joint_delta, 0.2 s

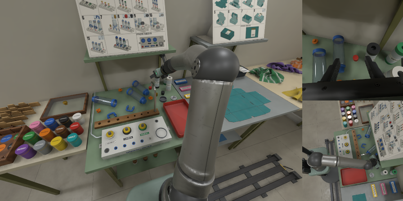R joints 30 25 16 96 46 29 -73, 690 -100 171, 69 26 -68, 34 -94 -1, 58. Torso joints 447. Base. Camera 12 127 603, 70 -20 -69, -28 -96 0

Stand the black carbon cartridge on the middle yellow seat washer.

R577562551469598490352500 B500500500
